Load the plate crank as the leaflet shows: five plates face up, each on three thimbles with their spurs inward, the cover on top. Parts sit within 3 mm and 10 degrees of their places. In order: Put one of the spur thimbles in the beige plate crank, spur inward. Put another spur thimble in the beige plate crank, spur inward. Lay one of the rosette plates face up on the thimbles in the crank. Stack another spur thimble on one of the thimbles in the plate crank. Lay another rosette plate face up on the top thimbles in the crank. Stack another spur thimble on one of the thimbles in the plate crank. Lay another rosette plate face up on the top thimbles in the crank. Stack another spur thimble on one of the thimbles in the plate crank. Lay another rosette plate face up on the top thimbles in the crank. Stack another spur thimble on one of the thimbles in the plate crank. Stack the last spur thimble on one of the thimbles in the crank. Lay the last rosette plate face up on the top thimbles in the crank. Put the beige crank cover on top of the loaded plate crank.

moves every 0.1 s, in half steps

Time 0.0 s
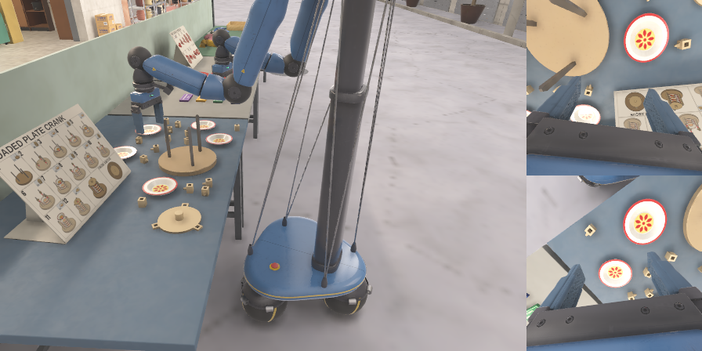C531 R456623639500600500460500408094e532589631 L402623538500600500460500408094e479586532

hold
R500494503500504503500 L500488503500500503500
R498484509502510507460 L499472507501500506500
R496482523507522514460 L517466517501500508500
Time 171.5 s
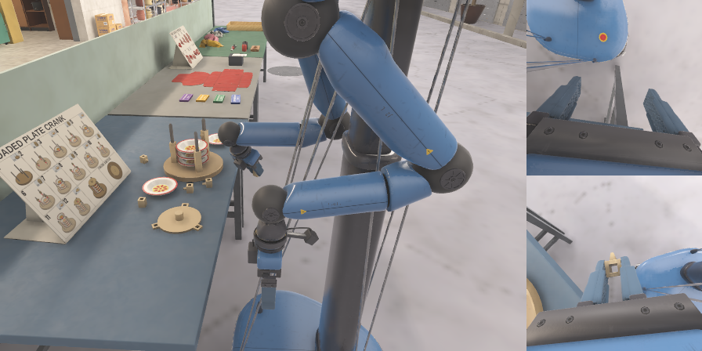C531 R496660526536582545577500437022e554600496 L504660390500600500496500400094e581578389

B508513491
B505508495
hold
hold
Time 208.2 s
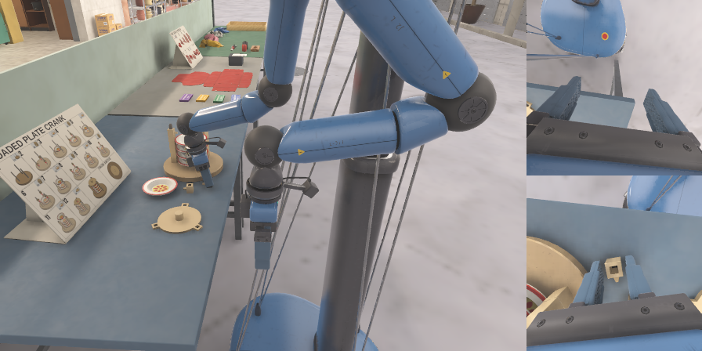C531 R453669521522597505524500403035e509576497 L501628388500600500495500400094e578546384

R500512500
hold
hold
R500500500500500500481
hold
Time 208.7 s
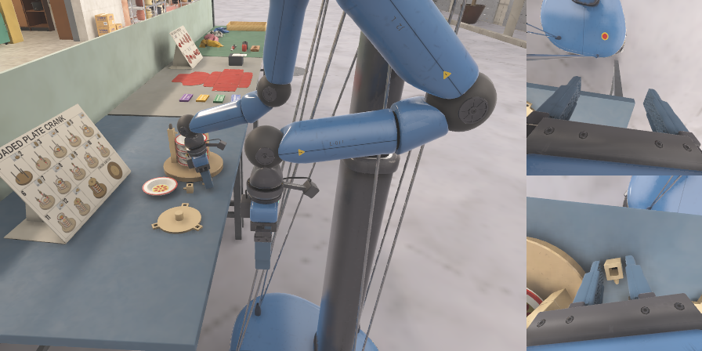C531 R452670521522597506524500403035e508576497 L501628388500600500495500400094e578546384

hold
hold
hold
hold
R500500500500500500493
R500500500500500500504
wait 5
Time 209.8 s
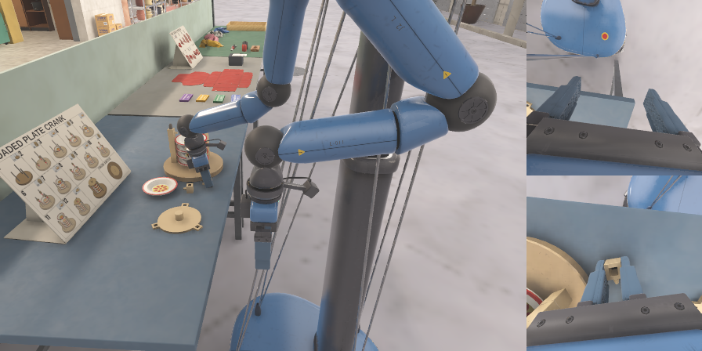C531 R452670521522597506524500403022e508576497 L501628388500600500495500400094e578546384

R500480500
R500458500
R502428504500496500500
R506404508503488500500
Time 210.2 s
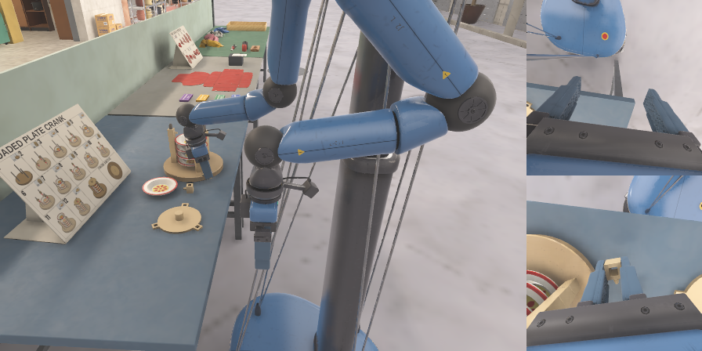C531 R453658521521598506526501403022e512576496 L501628388500600500495500400094e578546384

R512388523507474501500
R516384540512462502500
R509388562508460499500
R497396578504462498500
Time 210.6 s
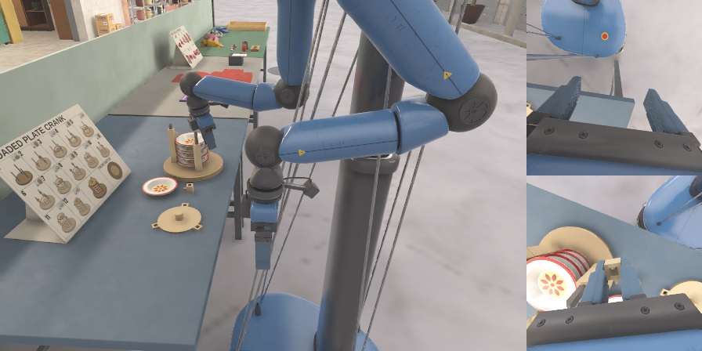C531 R455636529517597516548506412022e520576493 L502628388500600500495500400094e578546384

R488406589500466497500
R482414597498470496500
R474426606498470496500
R466442610495466496500
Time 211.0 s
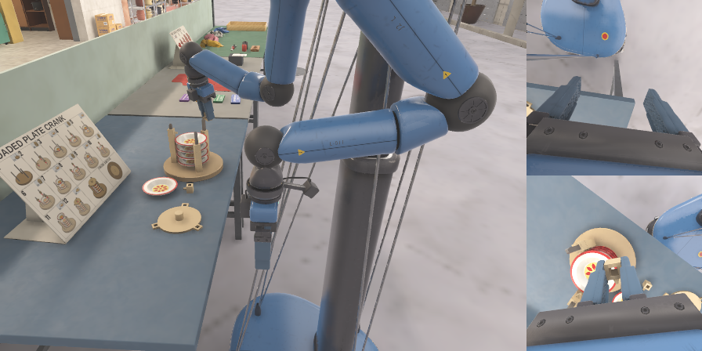C531 R450616553514597518570503428022e510576498 L501628388500600500495500400094e578546384

R460470607495464496500
R458498598498468496500
R469522565500478497500
R484530531500488500500
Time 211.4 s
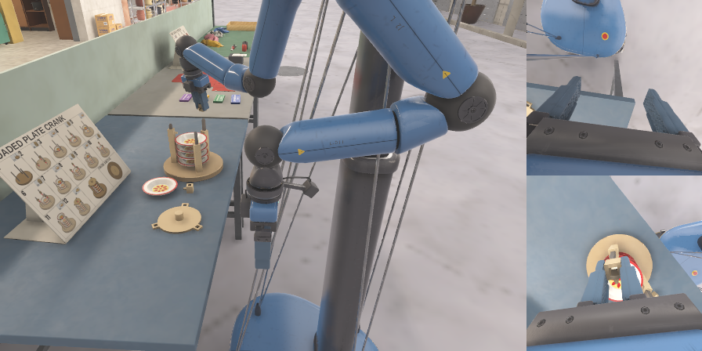C531 R443617570513597518583499444022e497573510 L501628388500600500495500400094e578546384

R495522512
R499506502
hold
hold
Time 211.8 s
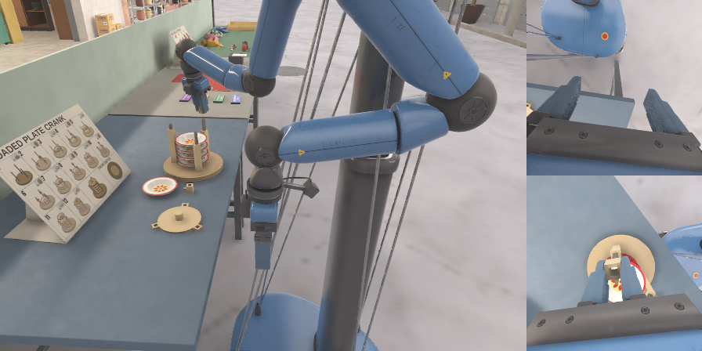C531 R443619571512597519583500445022e497573510 L501628388500600500495500400094e578546384

R502516501
R502530501
R500532500
R500526500
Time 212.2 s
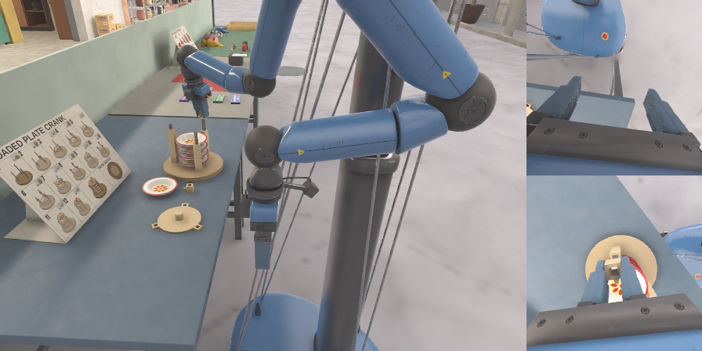C531 R443625571513597519583500444022e497573510 L501628388500600500495500400094e578546384

R501528498
R501532498
R500538500
R500540500
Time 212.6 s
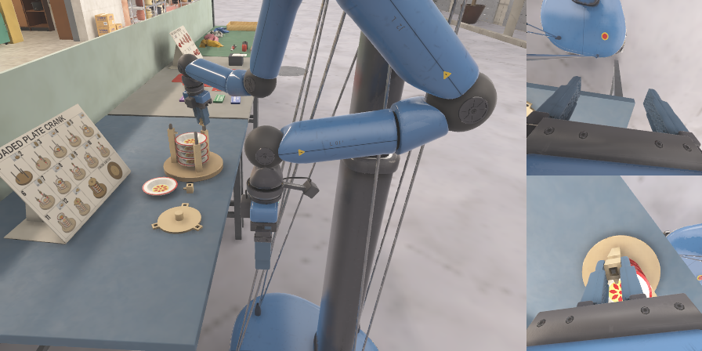C531 R443632571513597519583500444022e498573510 L501628388500600500495500400094e578546384

R500534500
R500524500500500500514
R500510500500500500509
hold
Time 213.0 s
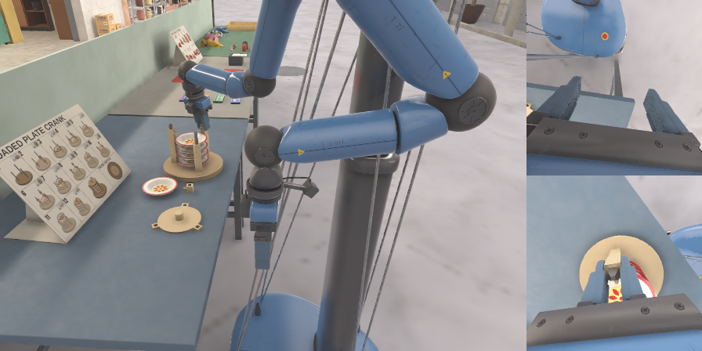C531 R443637571513597519583500444023e497573510 L501628388500600500495500400094e578546384

R500500500
hold
hold
hold
hold
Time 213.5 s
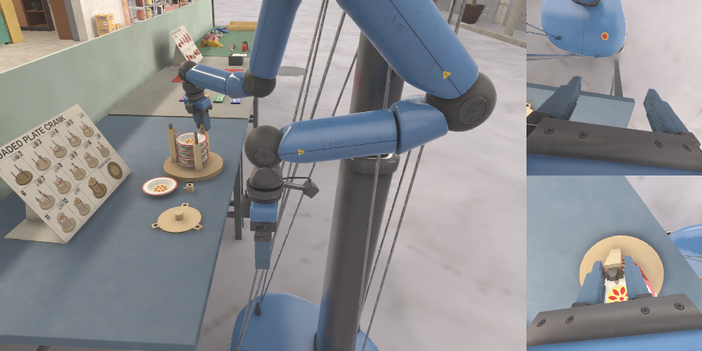C531 R443637571513597519583500444031e497573510 L501628388500600500495500400094e578546384

R500482500
R501460498
R498432496500502500500
R496414486500506503504
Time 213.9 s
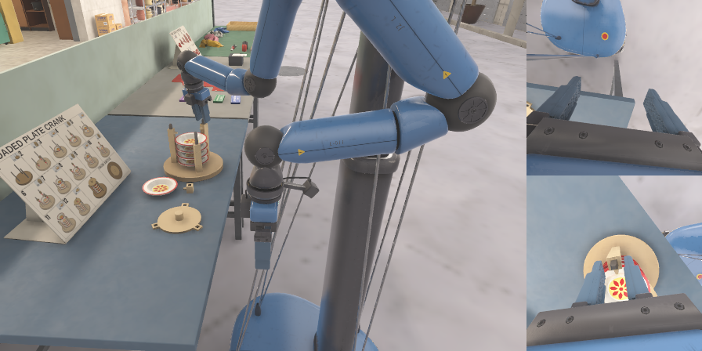C531 R443628571513597519583500444031e498573509 L501628388500600500495500400094e578546384

R482422449497518510500
R470448408492532519500
R462480386491540524500
R463508378488542524500
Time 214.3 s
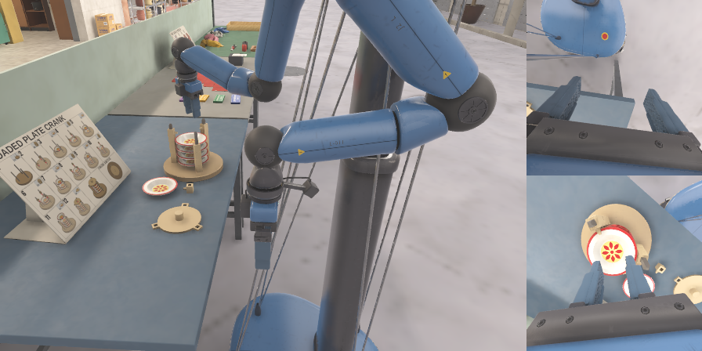C531 R436617550501599512566508425035e501575504 L501628388500600500495500400094e578546384

R471538382486542523500
R479562391485540521500
R491580401485538518500
R502592413486540517500
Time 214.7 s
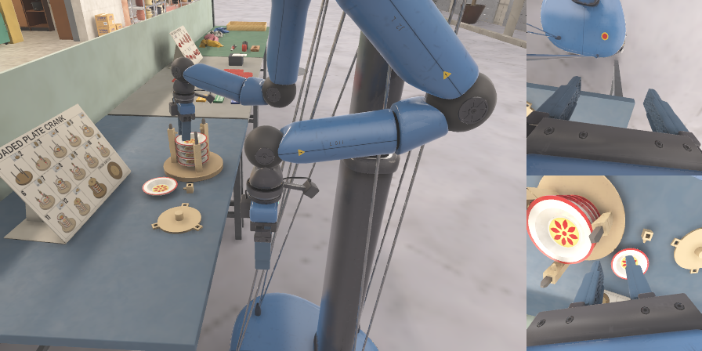C531 R432631528489599504540508409035e511576497 L501628388500600500495500400094e578546384

R511602424487540515500
R516606430487540513500
R517602442488536511500
R514594455490530509500
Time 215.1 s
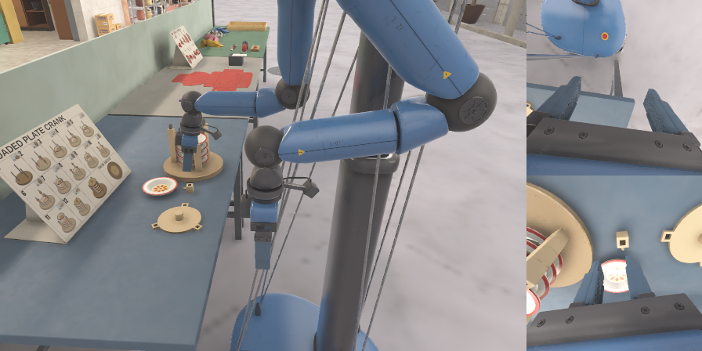C531 R436653514481598500513502401035e521576493 L501628388500600500495500400094e578546384

R510574472493518505500
R506550487497508503500
R502526494497504503500
hold
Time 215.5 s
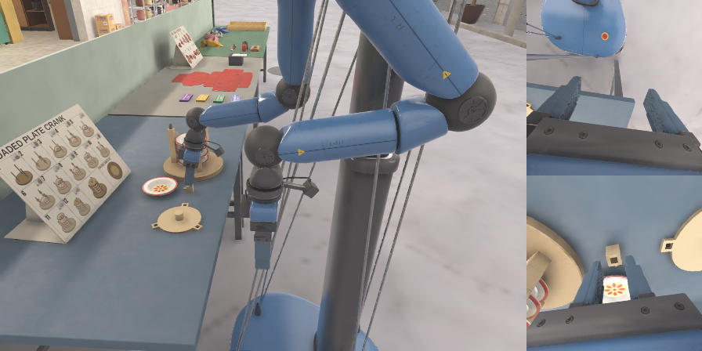C531 R436662511479598498506500400035e521576494 L501628388500600500495500400094e578546384

R501500498500500500500
hold
R500502500
R500514500
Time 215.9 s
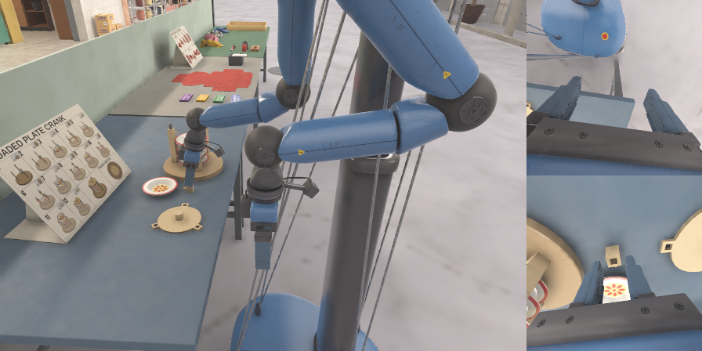C531 R437663511479598499506500400035e521576494 L501628388500600500495500400094e578546384

R499528502500498500500
R500532500
R500526500
R500518500
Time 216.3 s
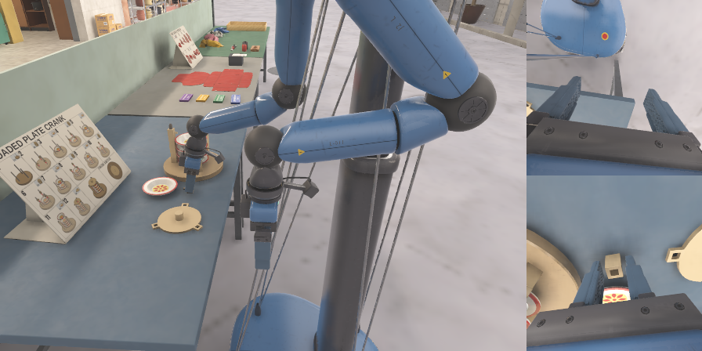C531 R436669511479598499507500400035e518576494 L501628388500600500495500400094e578546384

R500512500
hold
hold
R500500500500500500481
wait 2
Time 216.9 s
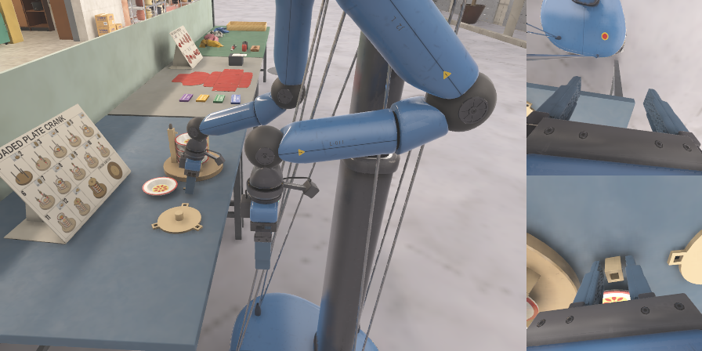C531 R436670511479598499507500400035e518576494 L501628388500600500495500400094e578546384

hold
hold
hold
hold
R500500500500500500493
R500500500500500500504
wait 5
R500480500
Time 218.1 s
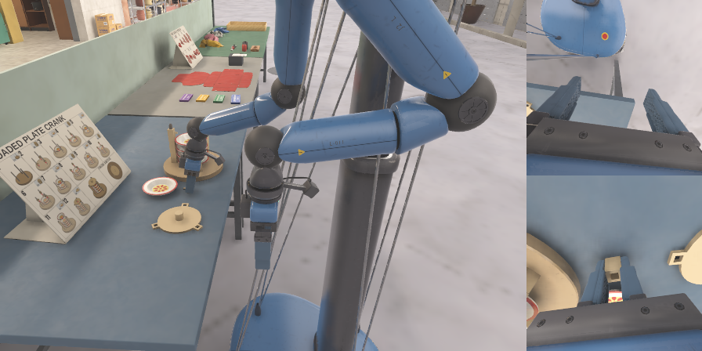C531 R436670511479598499507500400022e518576494 L501628388500600500495500400094e578546384

R500458500
R502428501501506498500
R499402504500518497500
R500386510498540496500
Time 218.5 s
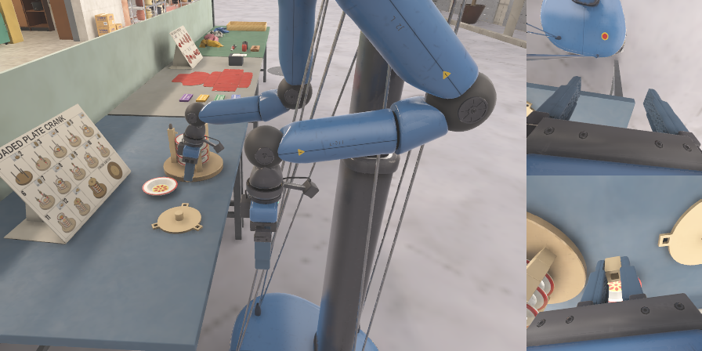C531 R436655512480598500501500400022e523576493 L501628388500600500495500400094e578546384

R500378518498560496500
R501376530498570496500
R504378542498572499500
R507386558500574500500
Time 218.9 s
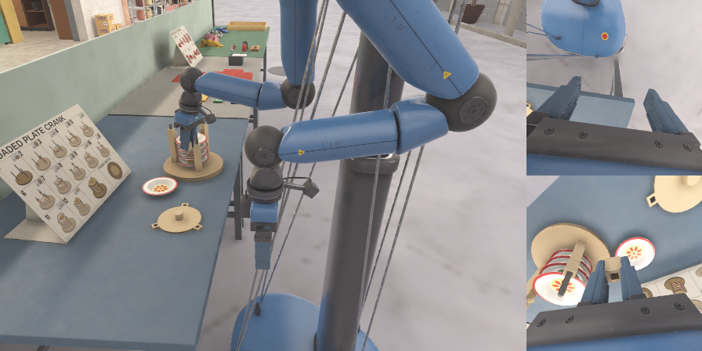C531 R437628518483598508454499411022e524576493 L501628388500600500495500400094e578546384

R509402570501574498500
R513442584503572500500
R514482590504566501500
R510514563504544501500
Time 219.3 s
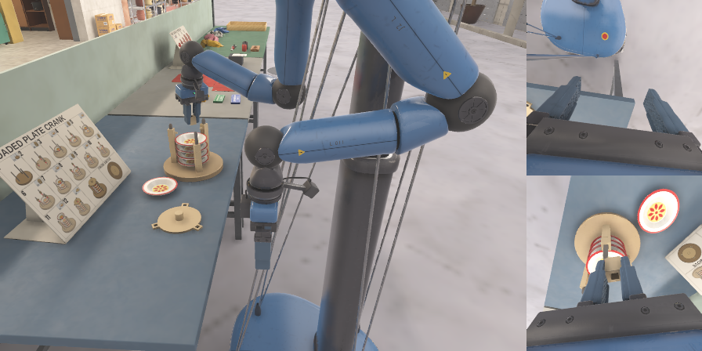C531 R440615535489598516415499447022e517576494 L501628388500600500495500400094e578546384

R504528532503522500500
R503522513
hold
hold
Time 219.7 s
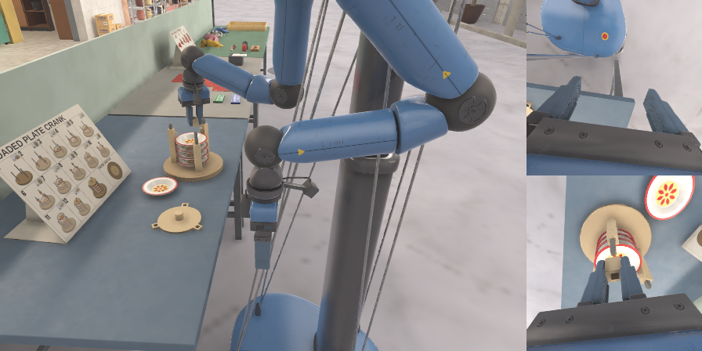C531 R441619539491598518411500455022e517576494 L501628388500600500495500400094e578546384

R500500500500502500500
hold
R499500502500500500500
R500502500
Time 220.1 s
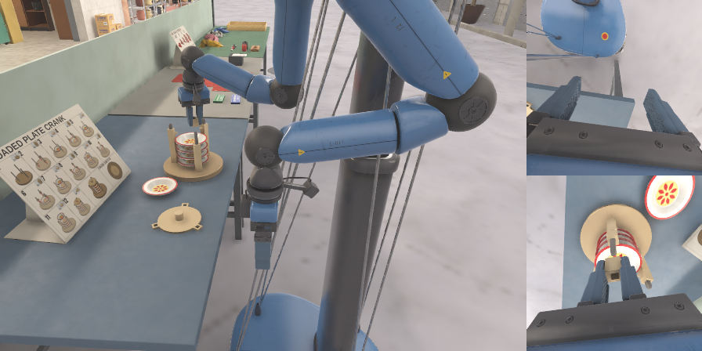C531 R440619539491598518410500456022e517576494 L501628388500600500495500400094e578546384

R499514502
R499526502502500501500
R499528502
R500526500
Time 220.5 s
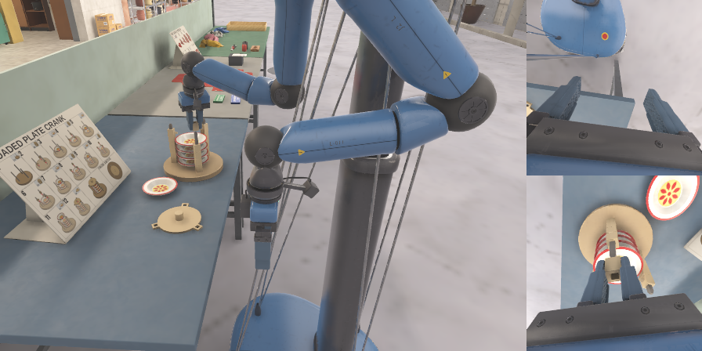C531 R440624539491598519410500456022e517576494 L501628388500600500495500400094e578546384

R500528500
R500532500
R500538500
R500542500
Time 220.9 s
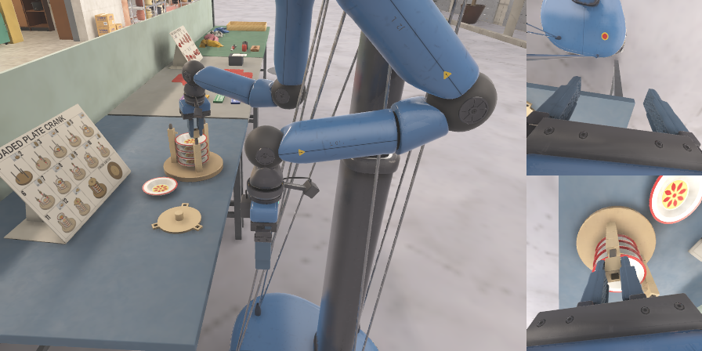C531 R440631539491598519410500456022e518576494 L501628388500600500495500400094e578546384

R500534500
R500522500500500500514
R500512500500500500509
hold
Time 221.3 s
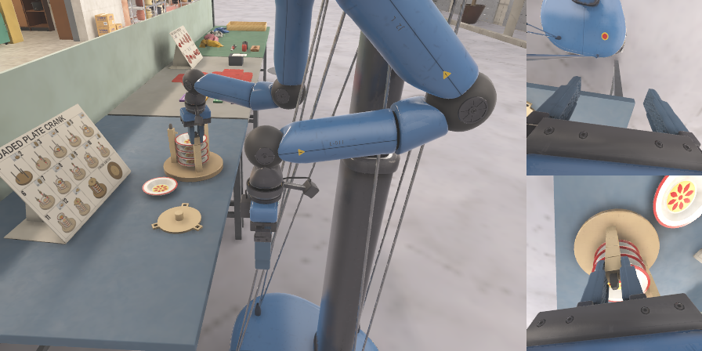C531 R440636539491598519410500456022e518576494 L501628388500600500495500400094e578546384

hold
hold
hold
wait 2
R500484500
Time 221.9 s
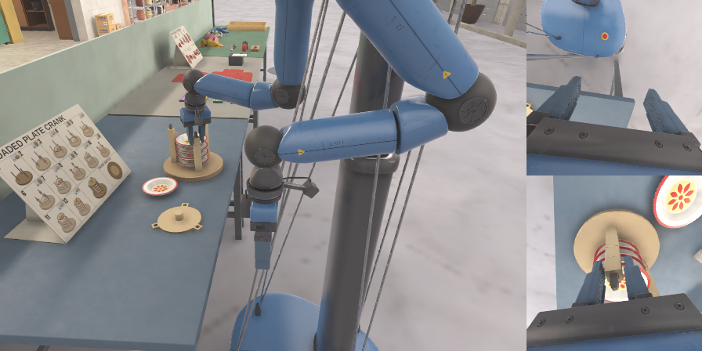C531 R440637539491598519410500456031e518576494 L501628388500600500495500400094e578546384

R500464500
R500438500
R494420495496500505540
R466424469485496524540
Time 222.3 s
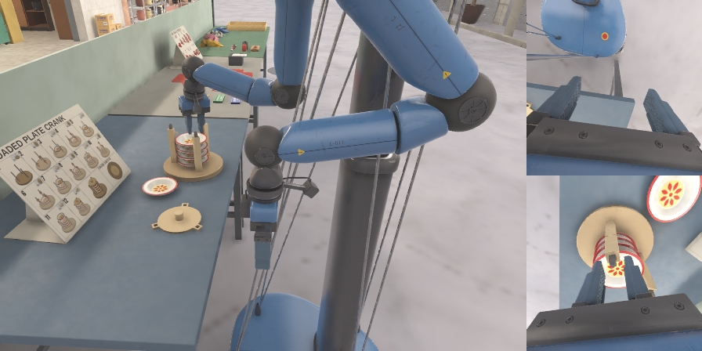C531 R440624539489598518410498456031e518576494 L501628388500600500495500400094e578546384

R438444443473494545540
R425480430464494556540
R423512423460496561540
R430540421456498559529
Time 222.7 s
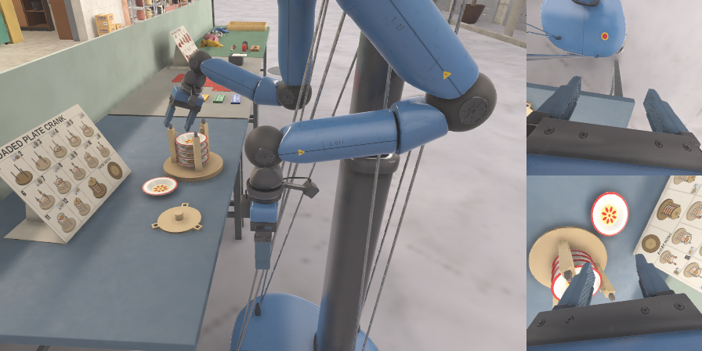C531 R425619525453588494421455458069e523576491 L501628388500600500495500400094e578546384

R440558425454498558500
R456568437457500552500
R470572449460504545500
R491574470468508541500
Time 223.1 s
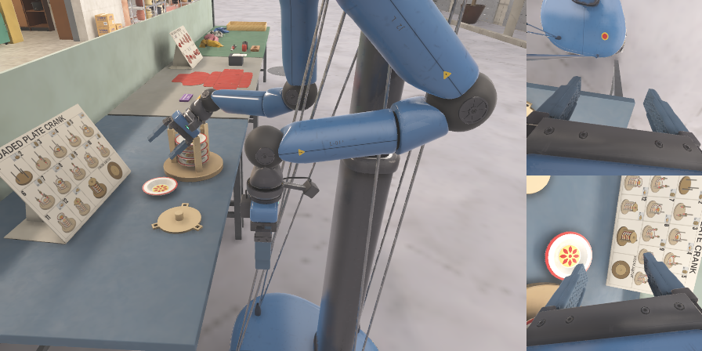C531 R414633510424558470446419478084e525576490 L501628388500600500495500400094e578546384

R519578495478514536500
R545574524488522527500
R558562543500524516500
R546550538506520508500
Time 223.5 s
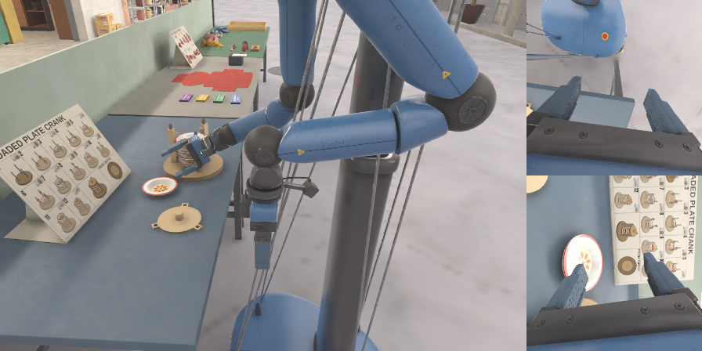C531 R422648514411538476463408493084e523576489 L501628388500600500495500400094e578546384

R518540523506512502500
R500528510
hold
hold
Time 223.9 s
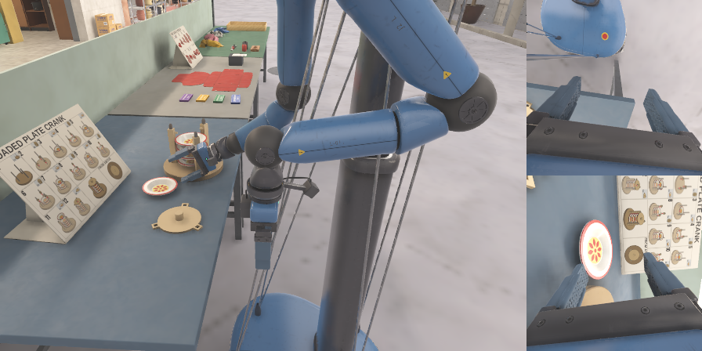C531 R424654517409537482463407492084e521576490 L501628388500600500495500400094e578546384

hold
R501502498
R497516497
R493530496500502500500
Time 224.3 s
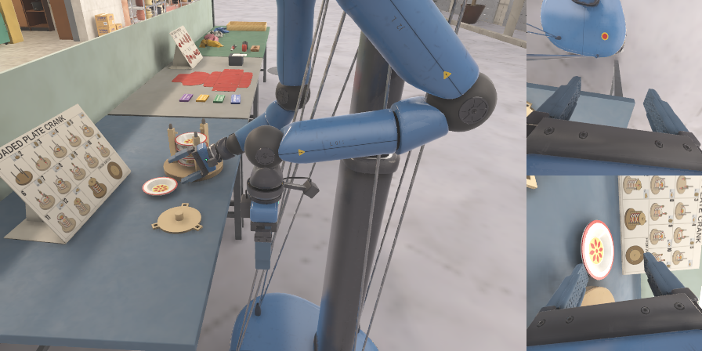C531 R424655517409538482463407492084e520576491 L501628388500600500495500400094e578546384

R487528497
R485518496
R484508497
R483502496
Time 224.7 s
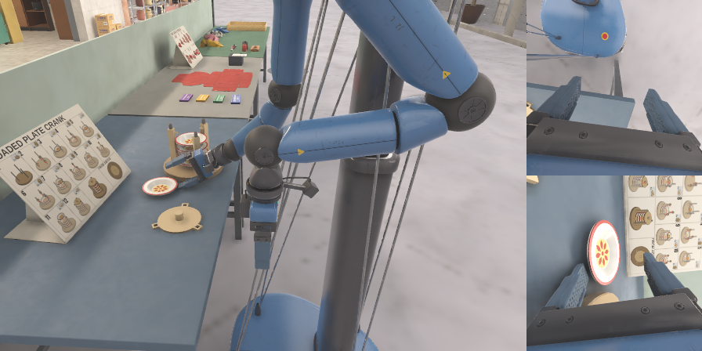C531 R421660516409538483463407493084e515576495 L501628388500600500495500400094e578546384

R483500496
R484500497
R488500498499500502460
R494500501499500502460
